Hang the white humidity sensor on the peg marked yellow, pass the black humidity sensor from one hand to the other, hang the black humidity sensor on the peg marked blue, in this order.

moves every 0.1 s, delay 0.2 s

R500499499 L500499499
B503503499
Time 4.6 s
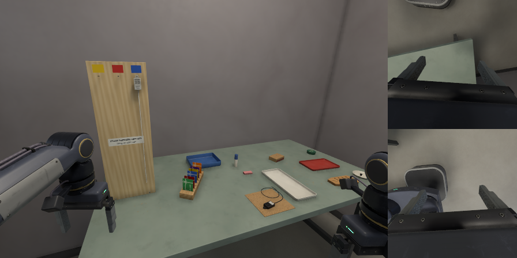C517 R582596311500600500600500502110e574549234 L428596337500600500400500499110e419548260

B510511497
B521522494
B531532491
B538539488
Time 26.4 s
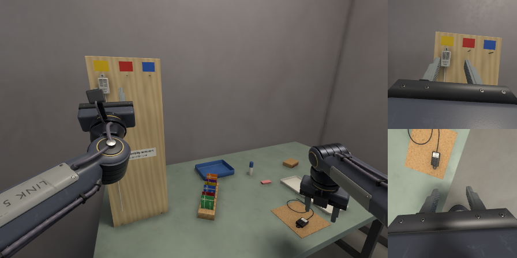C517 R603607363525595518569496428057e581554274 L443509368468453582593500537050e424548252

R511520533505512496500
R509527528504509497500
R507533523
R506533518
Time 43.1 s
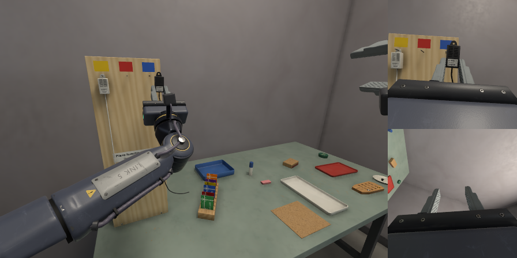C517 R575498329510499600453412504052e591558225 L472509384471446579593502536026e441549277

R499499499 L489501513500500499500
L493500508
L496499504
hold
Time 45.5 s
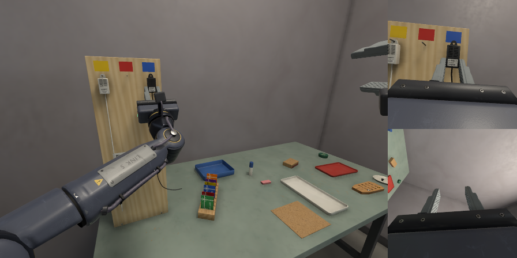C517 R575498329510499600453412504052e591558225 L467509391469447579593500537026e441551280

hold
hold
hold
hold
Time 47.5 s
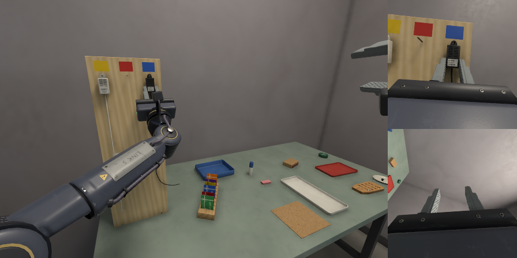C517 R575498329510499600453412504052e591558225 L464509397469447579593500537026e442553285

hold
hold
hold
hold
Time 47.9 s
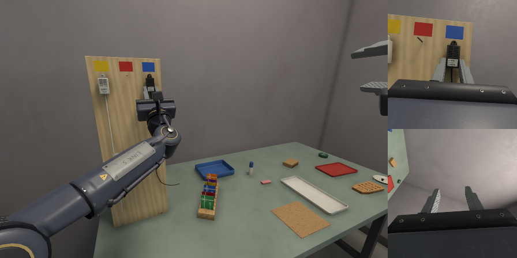C517 R575498329510499600453412504052e591558225 L464509397469447579593500537026e442553285

L499499498500500500524
hold
hold
hold
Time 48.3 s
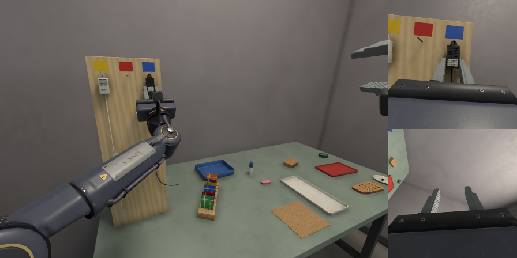C517 R575498329510499600453412504052e591558225 L464509397469447579593500537026e442553285

hold
hold
hold
L500500497
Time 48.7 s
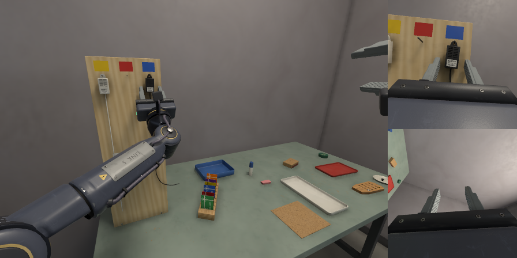C517 R575498329510499600453412504052e591558225 L464509397469447579593500537050e442553285

L501500494
L504501487
L506502481
L509505473
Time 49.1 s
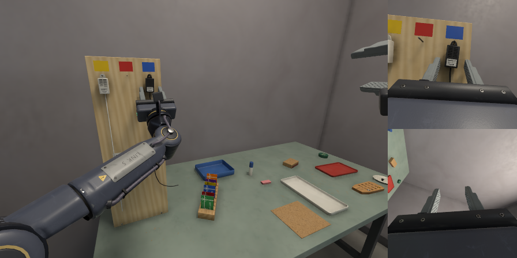C517 R575498329510499600453412504052e591558225 L465510395469447579593500537050e441552283

L511508469
L512509466
L511509469
L508507476
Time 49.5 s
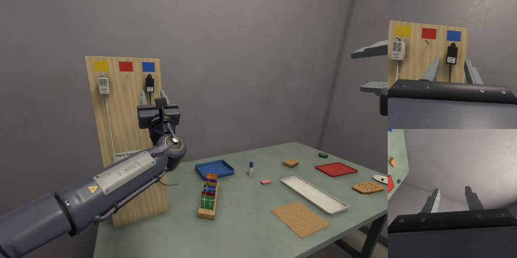C517 R575498329510499600453412504052e591558225 L469513383469447579593500537050e439549276

L505505484
L502502492
hold
hold
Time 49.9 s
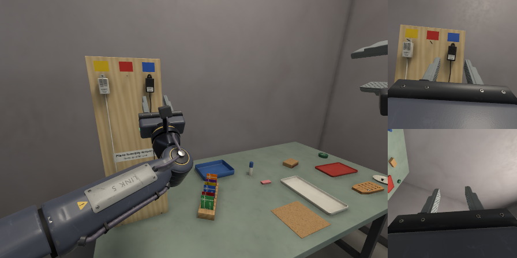C517 R575498329510499600453412504052e591558225 L472515376469447579593500537050e437548272

hold
hold
hold
L499500500
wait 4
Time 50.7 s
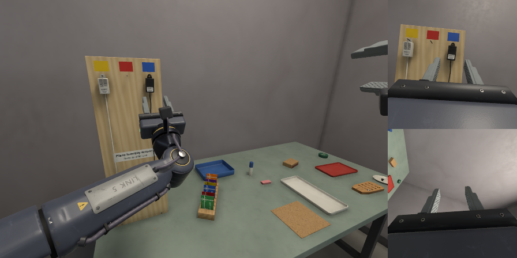C517 R575498329510499600453412504052e591558225 L472516376469447579593500537050e438548272

hold
hold
hold
hold
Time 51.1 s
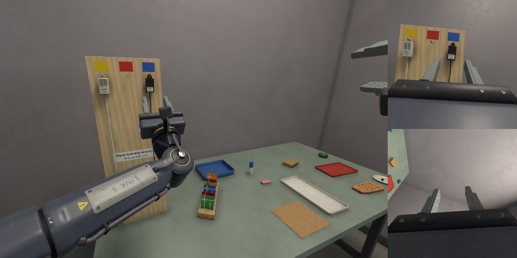C517 R575498329510499600453412504052e591558225 L472516376469447579593500537050e438548272

hold
hold
hold
hold
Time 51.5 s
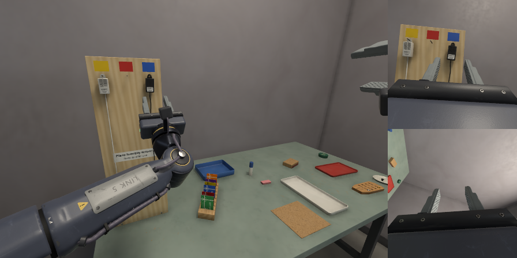C517 R575498329510499600453412504052e591558225 L472516376469447579593500537050e438548272

done
